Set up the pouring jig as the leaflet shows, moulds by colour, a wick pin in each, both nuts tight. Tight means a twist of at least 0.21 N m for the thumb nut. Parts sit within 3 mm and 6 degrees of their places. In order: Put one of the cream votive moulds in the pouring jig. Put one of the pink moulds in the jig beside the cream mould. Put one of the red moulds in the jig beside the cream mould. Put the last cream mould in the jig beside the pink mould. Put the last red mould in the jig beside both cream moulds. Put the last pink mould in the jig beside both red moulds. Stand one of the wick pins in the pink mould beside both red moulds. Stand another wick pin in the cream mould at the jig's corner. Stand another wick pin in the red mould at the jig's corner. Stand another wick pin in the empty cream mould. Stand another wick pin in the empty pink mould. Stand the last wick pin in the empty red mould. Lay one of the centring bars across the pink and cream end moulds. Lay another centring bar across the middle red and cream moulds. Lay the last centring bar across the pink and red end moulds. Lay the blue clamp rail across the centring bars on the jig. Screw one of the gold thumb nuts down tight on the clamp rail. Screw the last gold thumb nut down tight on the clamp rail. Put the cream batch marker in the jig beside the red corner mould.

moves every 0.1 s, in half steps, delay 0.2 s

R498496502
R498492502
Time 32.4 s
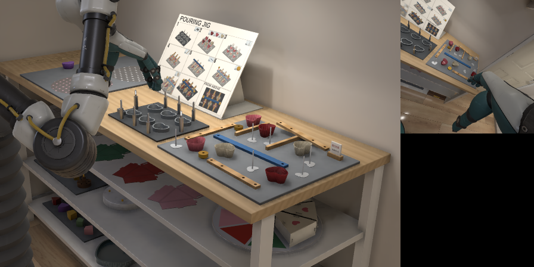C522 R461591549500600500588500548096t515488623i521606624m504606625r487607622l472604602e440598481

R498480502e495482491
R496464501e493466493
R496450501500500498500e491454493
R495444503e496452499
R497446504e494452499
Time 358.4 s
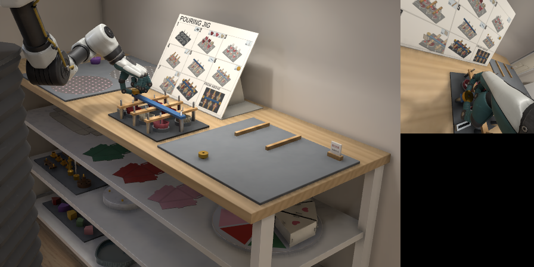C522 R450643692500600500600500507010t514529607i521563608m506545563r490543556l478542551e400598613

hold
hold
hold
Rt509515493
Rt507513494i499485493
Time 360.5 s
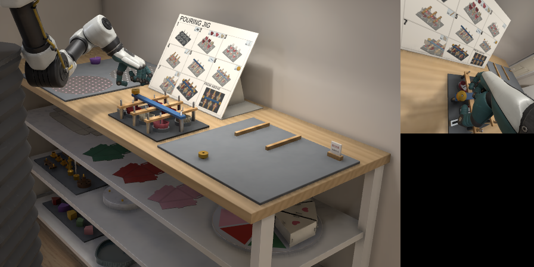C522 R448636690500600500599500513025t516519606i517575608m506543574r490540566l478539558e399600610

R484496482500480498500
R488498486500486500500
R491498493500492500500
hold
hold
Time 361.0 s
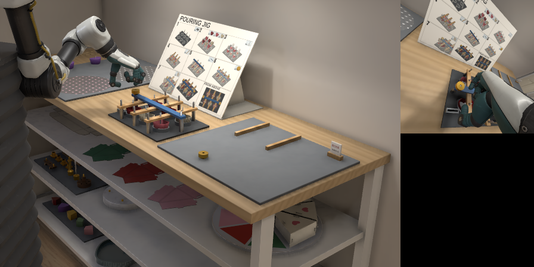C522 R443635684500600500595500533025t516519606i517575608m506543574r490540566l479539559e396604601

hold
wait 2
B498497501
B494493502
B490489503
B486486504
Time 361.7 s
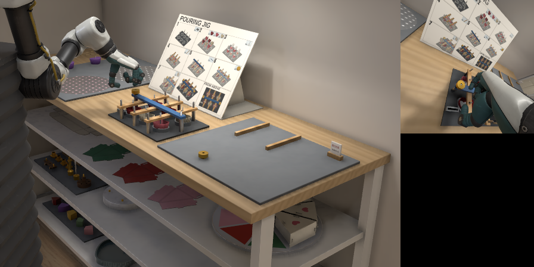C522 R443635684500600500594500534025t516519606i517575608m506543574r490540566l479539559e396604600

B483482505
B480478506
B478474507
B475472508
B473470509
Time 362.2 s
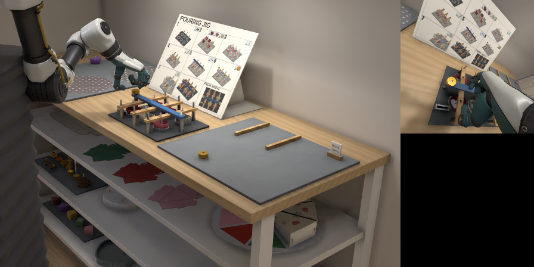C522 R449635676500600500593500536025t516519606i517575608m506543574r490540566l479539559e404604592

B470467510
B469465510
B468465510
B468464510
B468463510
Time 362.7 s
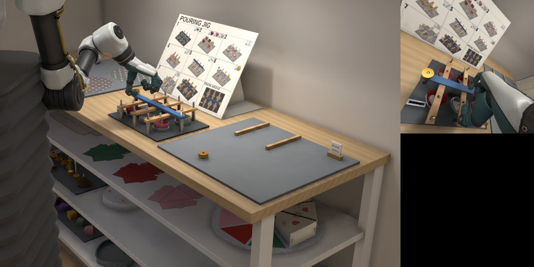C522 R460635663500600500592500539025t516519606i517575608m506543574r490540566l479539559e418604577

B468463510
B468464510
B469466510
B471468510
B473470509
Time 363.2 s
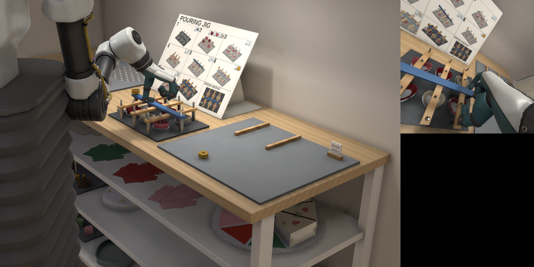C522 R474635648500600500591500542025t516519606i517575608m506543574r490540566l479539559e435604560

B474472508
B478475507
B481479506
B484482505
B487486504
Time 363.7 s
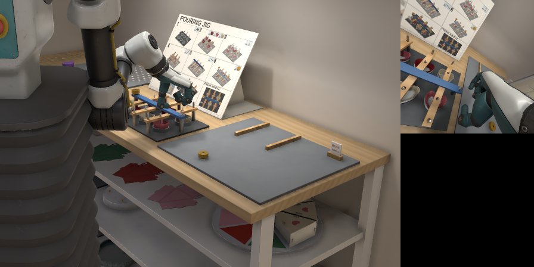C522 R486635636500600500589500545025t516519606i517575608m506543574r490540566l479539559e449604547

B491490503
B495494502
hold
hold
R507500483500492500500
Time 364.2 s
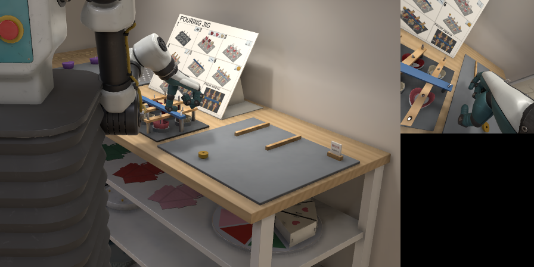C522 R491635630500600500589500546025t516519606i517575608m506543574r490540566l479539559e455604541

R516504460500482500500
R527512437500474500500
R531518428500470500500
R532524420500466500500
R530528419500466500500
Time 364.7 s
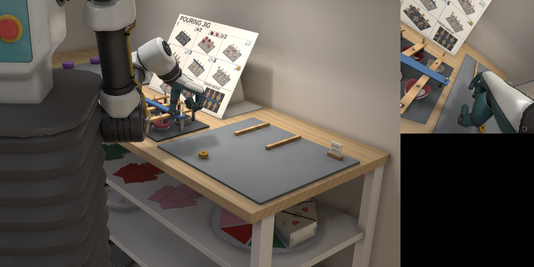C522 R494637624500600500583500556025t516519606i517575608m506543574r490540566l479539559e460606532

R529530423500466500500
R528532429500468500500
R525532437500472500500
R520530448500478502500
R513528466500484500500
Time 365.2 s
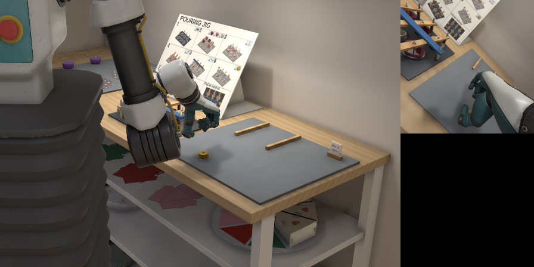C522 R501643606501600500565500576025t516519606i517575608m506543574r490540566l479539559e479604505

R507526479500490500500
R503516492
R500504498
hold
hold
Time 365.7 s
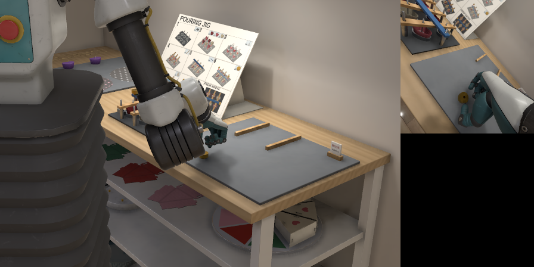C522 R506652596500600500552500585025t516519606i517575608m506543574r490540566l479539559e488599494

hold
hold
hold
R497498504
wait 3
R497510504
R495520503500498500500
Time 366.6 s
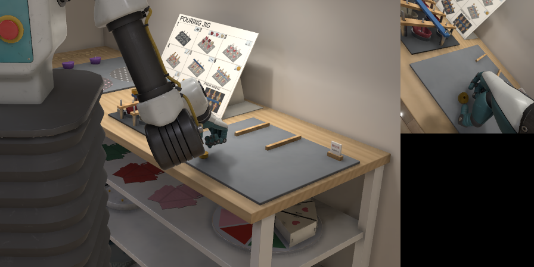C522 R506652596500600500552500585025t516519606i517575608m506543574r490540566l479539559e488599495

R495522503
R498516502
hold
hold
hold
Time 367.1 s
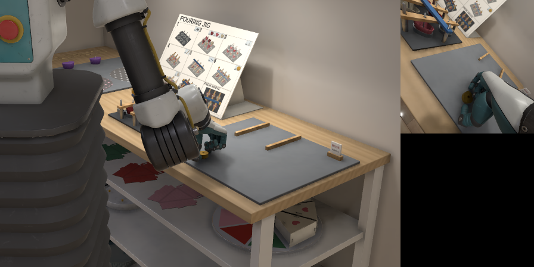C522 R505656596500600500552500586025t516519606i517575608m506543574r490540566l479539559e486600495

Rt500504500i500495500
hold
Rt501504500i501495500
Ri501495500
Rt501502500i501495500
Rt500502500i500495500
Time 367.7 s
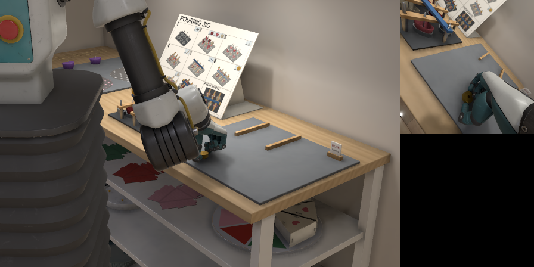C522 R505656596500600500552500586018t517523606i517569608m506543574r490540566l479539559e486600495

Rt500503500i500495500
Ri500495500
Rt500500499i500499499
Rt500502499i501497498m500500499r500500499l500500499
Rt500505498i501495497m500500497r500500497l500500497
hold
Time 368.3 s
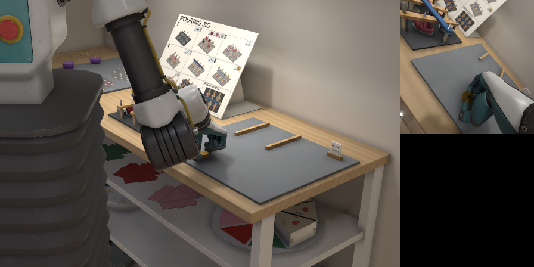C522 R505656596500600500552500586013t517526607i518564608m506543574r490540566l479539559e486600495

Rt501506498i501493497m500500497r500500497l501500497
Rm500500497r500500497l501501498
Rm500500497l501501498
Rm500500497r500500497l500500498
hold
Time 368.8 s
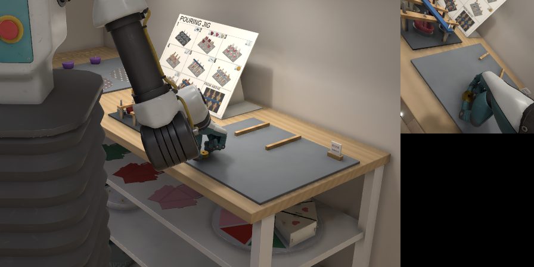C522 R505656596500600500552500586011t518528606i518564607m506543570r490540562l479539556e486600495

Rt499504498m500500497r500500497l500500498
R498486502
R497474506m500500497r499501498l500501498
R491464523500498500500
R483458546500496500500
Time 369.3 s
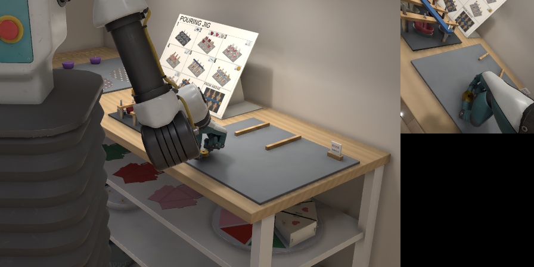C522 R505655596500600500552500586011t517528607i518564608m506543565r491540558l479540552e486600495

R473452575500492500500m500501499r500502499l500501499
R466450594498490500500
R465452602498490498500
R465454604500490498500
R463458602500488500500
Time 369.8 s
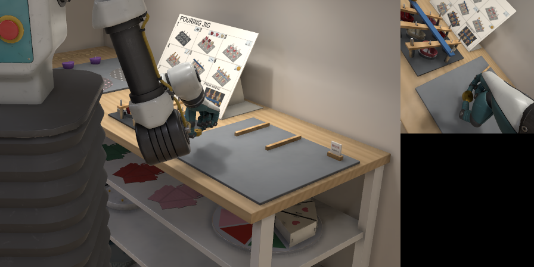C522 R500644612500600500547500588011t517528607i518564608m506544563r490542556l478541551e482604509

R463462600500488500500
R467472590500490500500
R473486577502492500500
R480504556502494500500
R485516532
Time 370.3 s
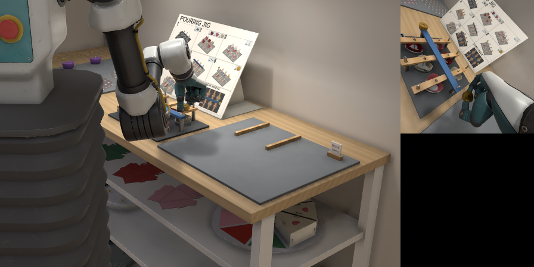C522 R491636638500600499538501592011t517528607i518564608m506544563r490542556l478541551e470604536

R492512513
hold
hold
hold
hold
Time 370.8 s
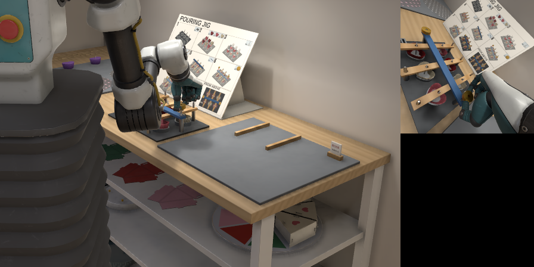C522 R489639644500600500536500593011t517528607i518564608m506544563r490542556l478541551e466602544

R498496500
hold
R498498498
R497502493
R497506493
R498506498
R498508498
R498506500
